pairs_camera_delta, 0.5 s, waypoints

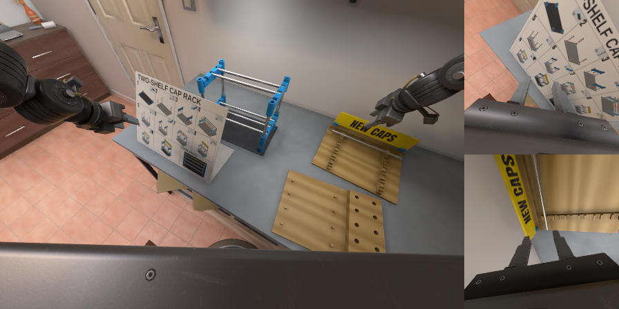R 544 -137 616, 9 18 98, -50 86 -11, 44. L -345 -103 522, 8 0 100, 97 -23 -8, 44. Base. Head 1 54. Camera 613, 0 -57 -82

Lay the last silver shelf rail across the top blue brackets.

R: position x=+144 y=+57 z=+24 rotation rx=+0.1 ry=+2.8 rz=+0.7 | L: position x=+0 y=+0 z=+0 | base forward=+0 left=+0 turn_left=+0.0
